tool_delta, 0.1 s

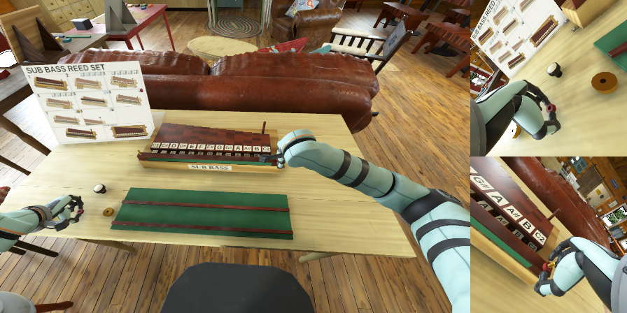R 148 462 339, 0 100 0, 15 0 99, 15, tips 14 20 90, 14 58 91, 5 37 62. L -502 526 178, 0 100 0, 32 0 -95, 5, tips 15 -26 90, 16 -51 91, 5 -37 55. Base. Camera 1331, -1 79 61, 100 1 0

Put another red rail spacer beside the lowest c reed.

R500500500500500500501t500500500i500500500m500500500 L504498476500500500498t500499500i500502500m500500500 B500500500
